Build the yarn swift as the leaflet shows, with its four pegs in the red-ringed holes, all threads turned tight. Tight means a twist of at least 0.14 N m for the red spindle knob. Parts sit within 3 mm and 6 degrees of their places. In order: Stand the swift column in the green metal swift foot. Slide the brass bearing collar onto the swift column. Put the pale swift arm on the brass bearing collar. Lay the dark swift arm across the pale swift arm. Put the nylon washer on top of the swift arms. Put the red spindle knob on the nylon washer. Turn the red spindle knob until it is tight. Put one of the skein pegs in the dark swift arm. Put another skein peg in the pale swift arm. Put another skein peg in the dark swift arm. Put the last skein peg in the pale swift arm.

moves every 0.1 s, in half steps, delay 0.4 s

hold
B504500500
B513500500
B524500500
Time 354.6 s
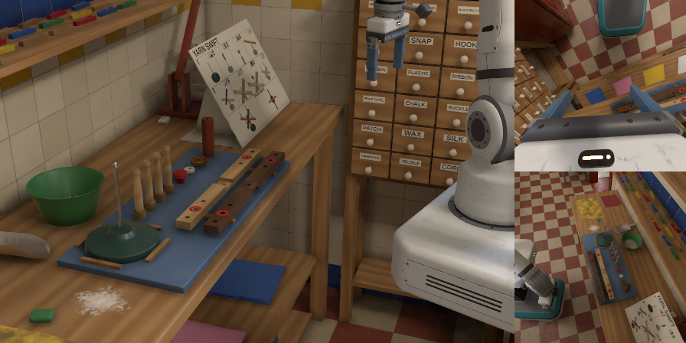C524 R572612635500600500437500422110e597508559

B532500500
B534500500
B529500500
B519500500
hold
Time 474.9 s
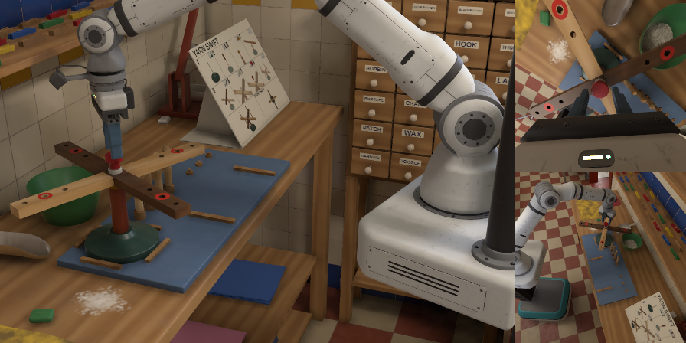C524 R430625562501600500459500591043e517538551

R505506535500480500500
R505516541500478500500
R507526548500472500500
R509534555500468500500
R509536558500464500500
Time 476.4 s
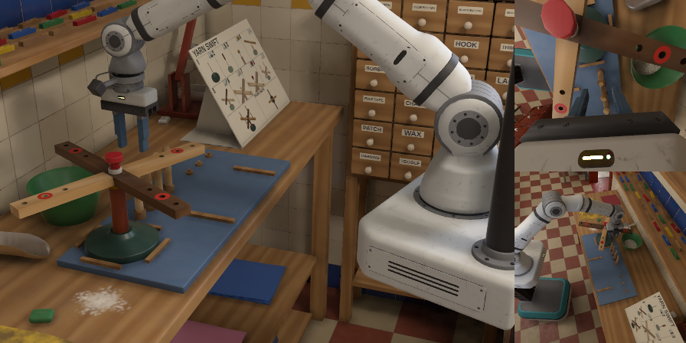C524 R434639590501600500409500542043e515544565

hold
hold
R501516499
R501534499
R501552501
R501556501
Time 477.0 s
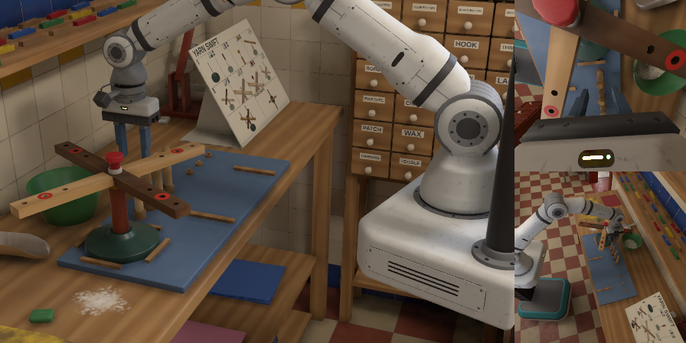C524 R434642590500600500407500537043e514545565

R501548501
R500532500
R500516500
hold
hold
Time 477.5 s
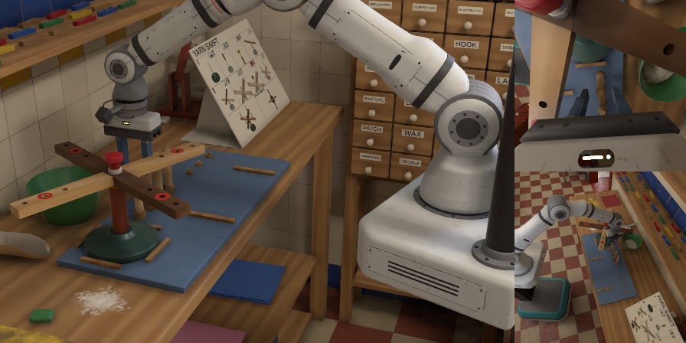C524 R435653590501600500407501537043e511550566

hold
hold
R500498500500500500460
R501498499500500500460
R501500499500500500460
R500500500500500500460
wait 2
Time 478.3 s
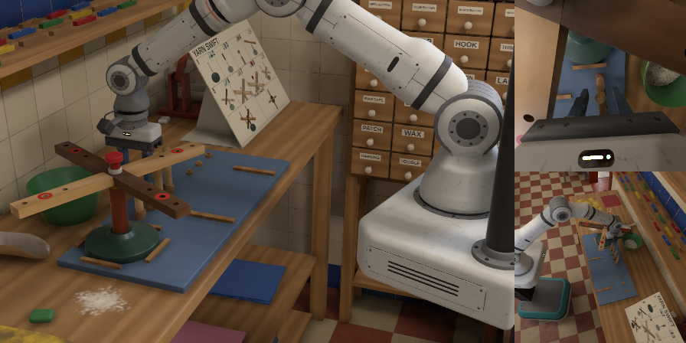C524 R435656590500600500407501537043e511550567

hold
hold
R500490500
R500474500
R501450499
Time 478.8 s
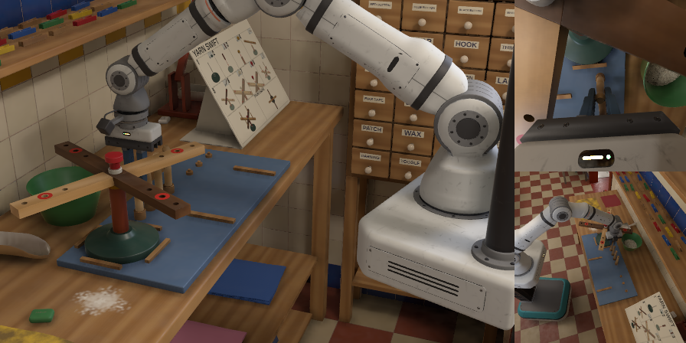C524 R435656590501600500407501537017e511551567

R501424499
R500406500
R500396500
R500394500
R500394500
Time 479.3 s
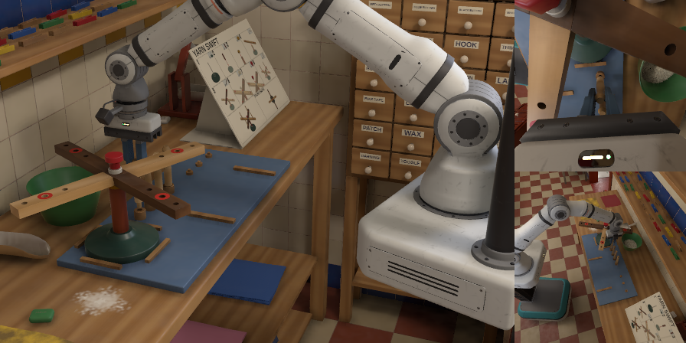C524 R435647590500600500407500537016e514546566

R503400494
R508412483
R515430467
R521452448
R529474431
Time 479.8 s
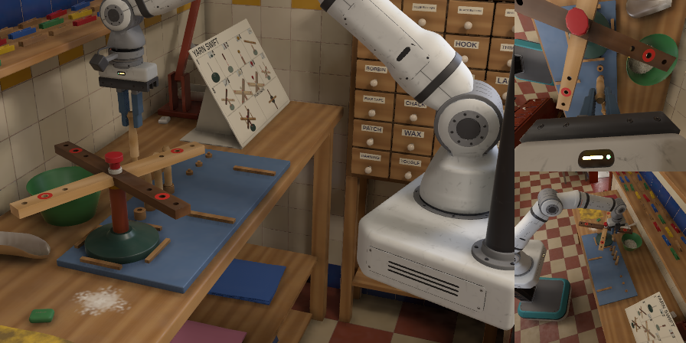C524 R435619590500600500407500537016e520537564

R533492418
R538504410
R541510404
R542512402
R542512402
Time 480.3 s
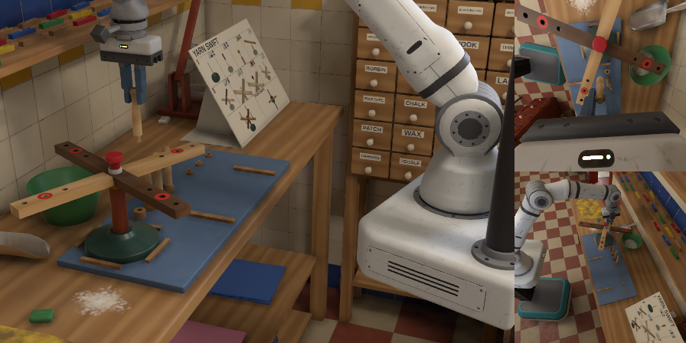C524 R441608575500600500407500537016e529528556

R541510404
R540510408
R533508424
R524506446
R513504468
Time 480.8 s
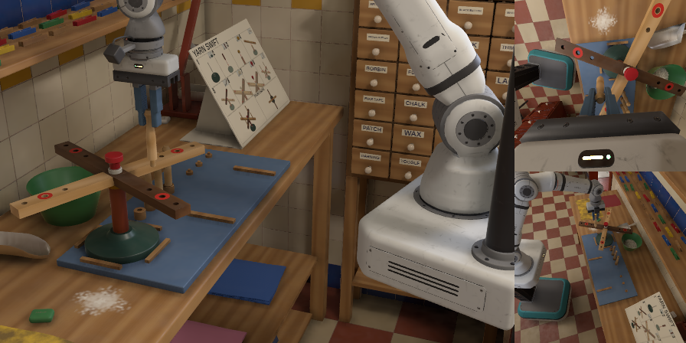C524 R452611550500600500407500537016e538520545

hold
hold
hold
R497502492
R495506482
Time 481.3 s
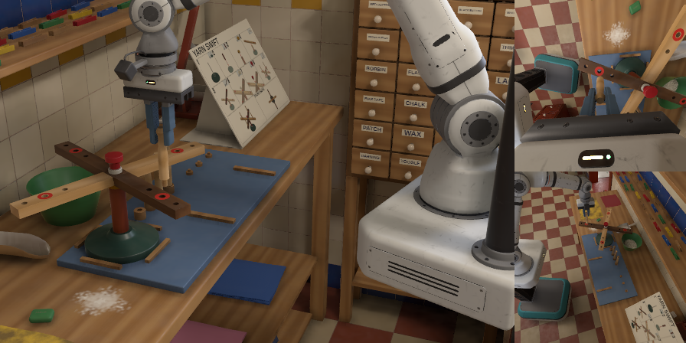C524 R457613537500600500407500537016e542517540

R495514482
R497518489
R498520496
R499518499
R500512500
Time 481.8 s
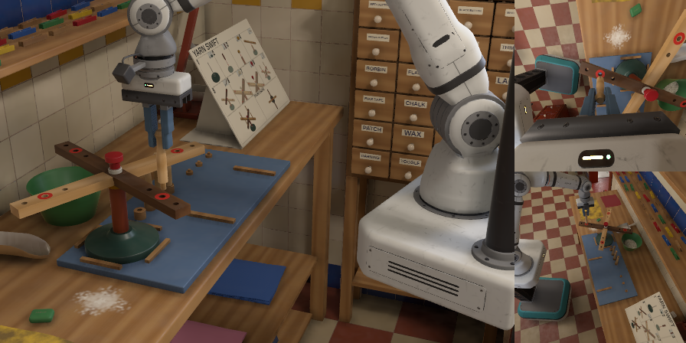C524 R456614534501600500407501537016e540518539

hold
hold
hold
R500508500
R500516500
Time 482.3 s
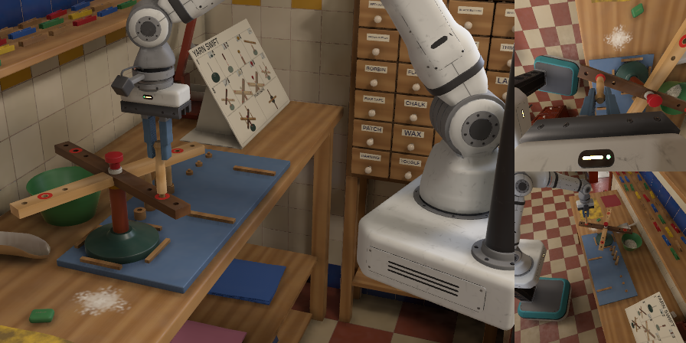C524 R456618534501600500407501537016e539519539

hold
hold
hold
hold
hold
R500500500500500500522
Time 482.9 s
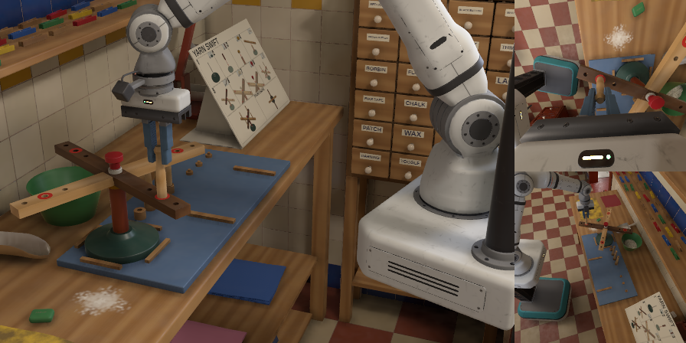C524 R456620534501600500407501537016e538520539

hold
hold
hold
hold
hold
R501490499
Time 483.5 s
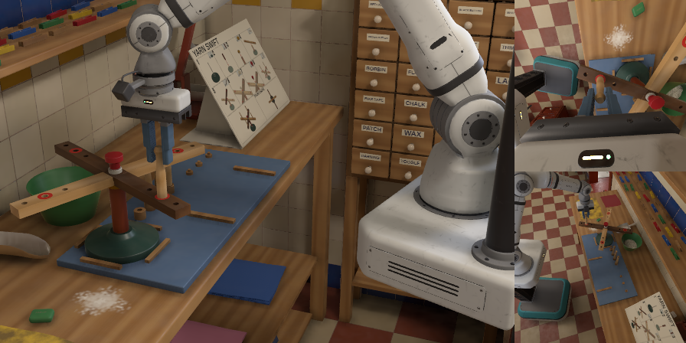C524 R456620534501600500407501537029e538520539

R500472500
R500454506
R498440514
R492446529
R487466546
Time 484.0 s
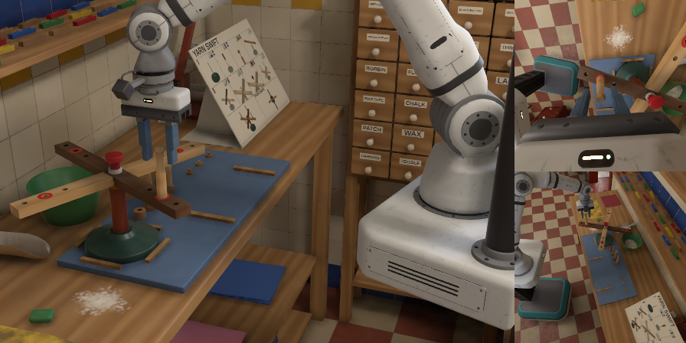C524 R456618534501600500407501537038e539519539

R482496563
R477520580
R477536591
R475544597
R473546598
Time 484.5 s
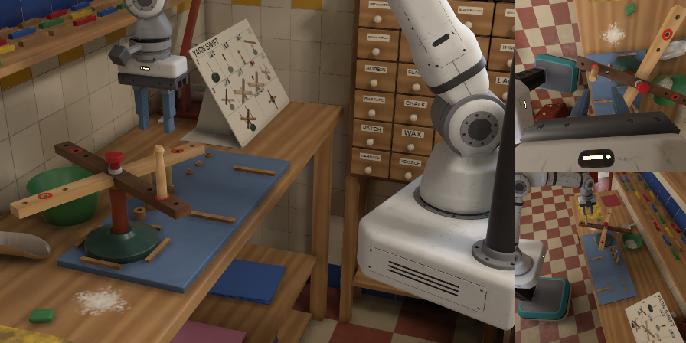C524 R454608543500600500407500537038e540518542

R473546598
R475546600
R475546600
R473546598
R473544598
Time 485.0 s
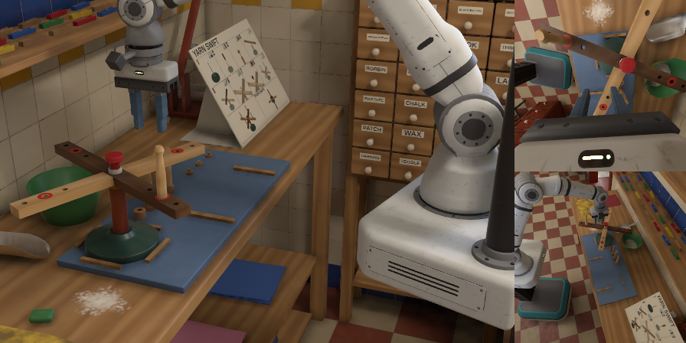C524 R447619568501600499407501537038e531525553

R477550588
R482558571
R489560547
R494552521
R499534507501500501500
